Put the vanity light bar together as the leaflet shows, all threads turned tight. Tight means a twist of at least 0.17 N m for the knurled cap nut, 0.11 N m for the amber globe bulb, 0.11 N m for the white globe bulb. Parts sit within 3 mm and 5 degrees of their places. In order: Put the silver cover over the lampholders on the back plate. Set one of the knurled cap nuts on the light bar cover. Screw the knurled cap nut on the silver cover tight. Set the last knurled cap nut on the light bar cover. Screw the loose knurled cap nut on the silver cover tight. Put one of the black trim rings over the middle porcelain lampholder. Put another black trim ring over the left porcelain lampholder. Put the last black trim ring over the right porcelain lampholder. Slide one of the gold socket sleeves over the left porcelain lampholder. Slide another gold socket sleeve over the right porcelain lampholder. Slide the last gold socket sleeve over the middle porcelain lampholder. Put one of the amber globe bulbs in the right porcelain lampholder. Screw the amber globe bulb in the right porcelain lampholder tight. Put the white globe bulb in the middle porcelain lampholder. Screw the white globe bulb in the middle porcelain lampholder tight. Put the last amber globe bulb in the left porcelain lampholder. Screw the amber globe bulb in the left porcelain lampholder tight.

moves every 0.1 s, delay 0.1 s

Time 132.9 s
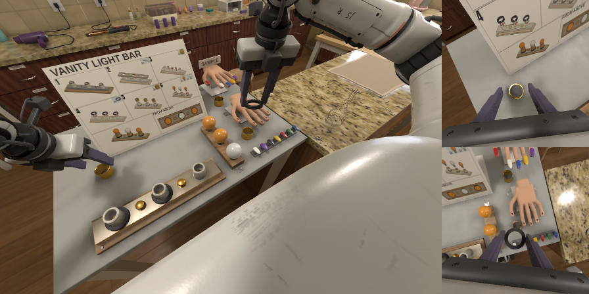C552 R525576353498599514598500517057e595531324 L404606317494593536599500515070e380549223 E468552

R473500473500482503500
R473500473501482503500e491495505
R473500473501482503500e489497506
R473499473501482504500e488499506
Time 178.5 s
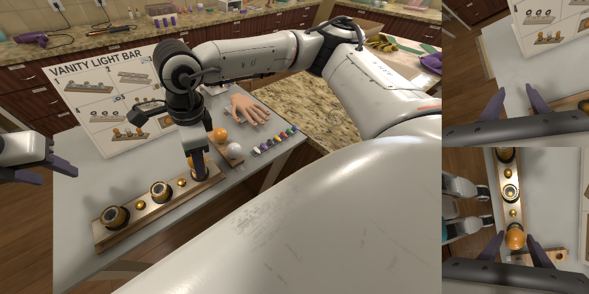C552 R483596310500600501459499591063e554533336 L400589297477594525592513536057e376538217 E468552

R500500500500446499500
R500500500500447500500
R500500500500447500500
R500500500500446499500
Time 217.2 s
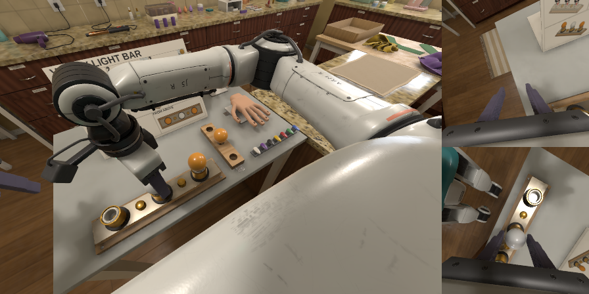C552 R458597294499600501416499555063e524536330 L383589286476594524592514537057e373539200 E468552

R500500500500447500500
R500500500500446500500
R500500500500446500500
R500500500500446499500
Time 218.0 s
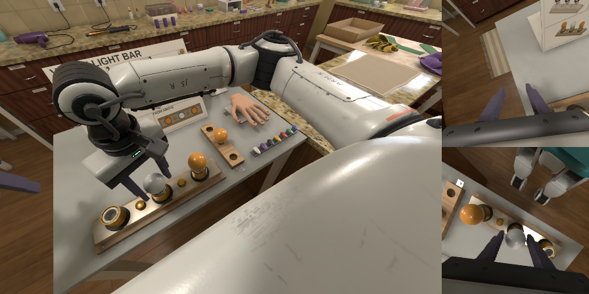C552 R458597294500600500451500413063e524536330 L383589286476594524592514537057e373539200 E468552

R500500499500447500500
R500500500500449500484
R500500500501465500500
R500500500501484500500
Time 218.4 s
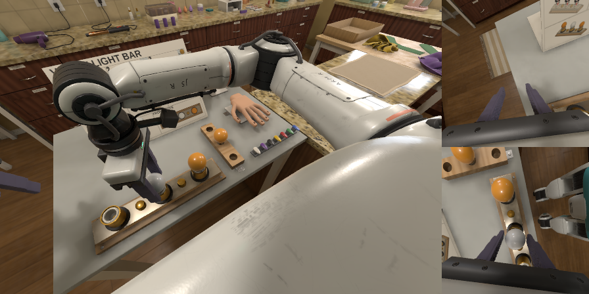C552 R458597294500600500519500402063e524536330 L383589286476594524592514537057e373539200 E468552

R500500500500494500500
hold
hold
hold
R500500500500501500495
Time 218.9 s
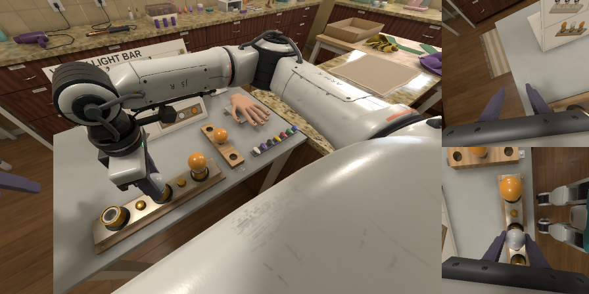C552 R458597294499600500534501406051e524536330 L383589286476594524592514537057e373539200 E468552

hold
hold
R500500500500523500500
R500500500500546500500
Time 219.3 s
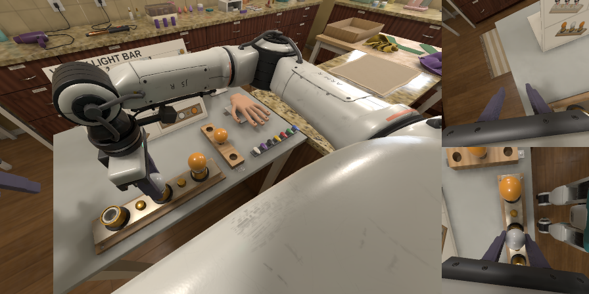C552 R458597294500600500529501404051e524536330 L383589286476594524592514537057e373539200 E468552

R500500500500554500500
R500500500500554500500
R500500500500554500500
R500500500500555501500
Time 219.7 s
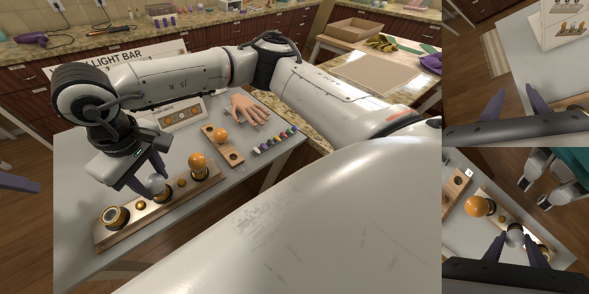C552 R458597294500600501450501413051e523536330 L383589286476594524592514537057e373539200 E468552

R500500500500555501500
R500500500500555500500
R500500500499555501500
R500500500499555501500
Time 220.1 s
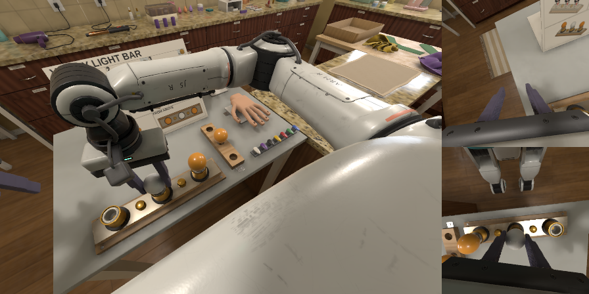C552 R458597293500600501402500479051e523536330 L383589286476594524592514537057e373539200 E468552

R500500500500555501500
R500500500500554501500
R500500500500554501500e502497501
R500500500500555501500
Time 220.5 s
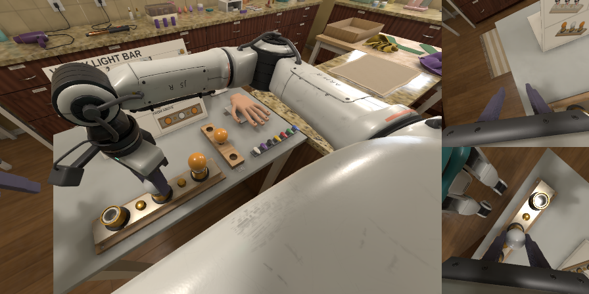C552 R458597293500600500418500558051e523537330 L383589286476594524592514537057e373539200 E468552

R500500500501555501500
R500500500501555501500
R501500500501555500500
R501500500501554500500
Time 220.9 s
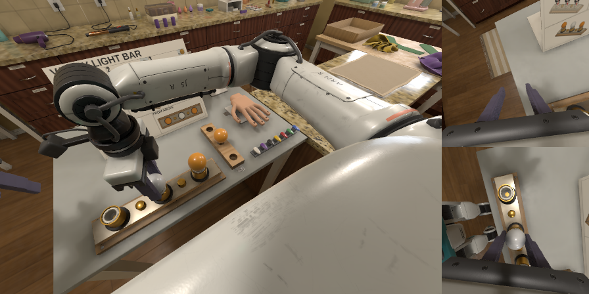C552 R458597293500600500489500599051e524536330 L383589286476594524592514537057e373539200 E468552

R501500500501554500500
R501500500501555500500
R501500500501555500500
R501500500500555500500
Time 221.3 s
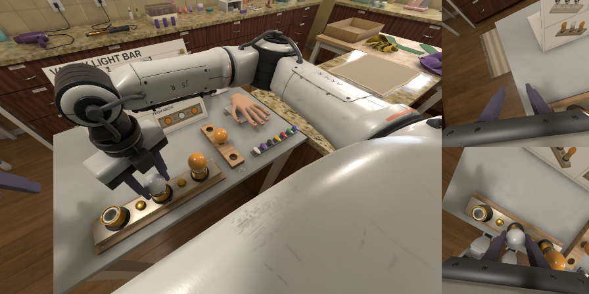C552 R458597293500600500557500582051e524536330 L383589286476594524592514537057e373539200 E468552

R501500500500555500500
R500500500500555500500
R500500500500555500500
R500500501500554500500
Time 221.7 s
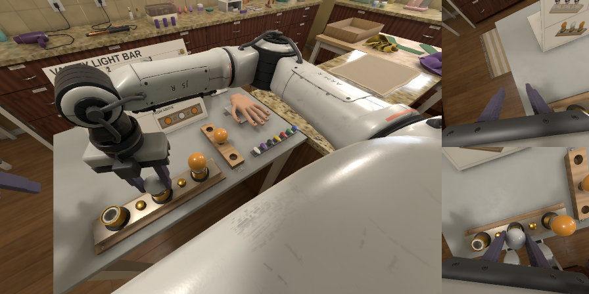C552 R458597293499600500600501504052e524536330 L383589286476594524592514537057e373539200 E468552

R501500501500540500500
R501500500500525500500
R500500500500516500500
R500500500500511500500
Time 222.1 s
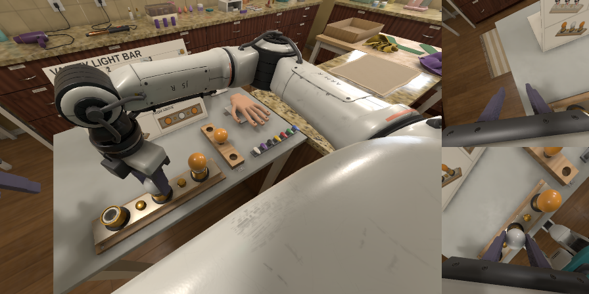C552 R458597293499600501589501455051e524536330 L383589286476594524592514537057e373539200 E468552

R501500500500508500500
R500500500500506500500
hold
hold
